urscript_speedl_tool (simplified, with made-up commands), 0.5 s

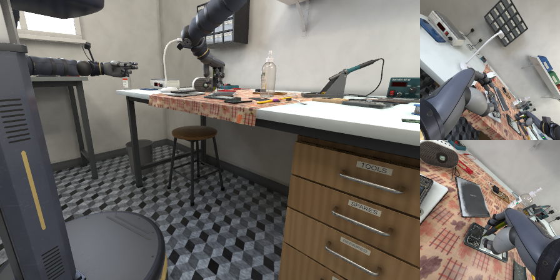R 16 38 958, 10 99 11, 73 -15 66, 22, tips 15 29 124, 24 66 126, 6 65 125, -10 41 61, -22 40 56. L -382 -48 1110, 97 0 -24, -24 0 -97, 35, tips 15 -22 124, 24 -72 125, 6 -72 125, -10 -40 66, -22 -39 59. Base. Camera 856, 0 29 96, 100 0 0

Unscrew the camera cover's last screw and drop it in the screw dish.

right: speedl(in_tool([0.006, 0.001, 0.000, -0.03, -0.19, 1.29]), a=5)
right: rq_move(196)
right: set_thumb([0.000, 0.000, 0.000])
right: set_index([0.000, 0.000, 0.000])
right: set_middle([0.000, 0.000, 0.000])
right: set_ring([0.000, 0.001, 0.005])
right: set_little([0.001, 0.000, 0.006])
left: speedl(in_tool([0.000, 0.000, 0.000, 0.00, 0.00, 0.00]), a=5)
left: rq_move(163)
left: set_thumb([0.000, 0.000, 0.000])
left: set_index([0.000, 0.000, 0.000])
left: set_middle([0.000, 0.000, 0.000])
left: set_ring([0.000, 0.000, 0.000])
left: set_little([0.000, 0.000, 0.000])
set_base([0.000, 0.000, 0.000])
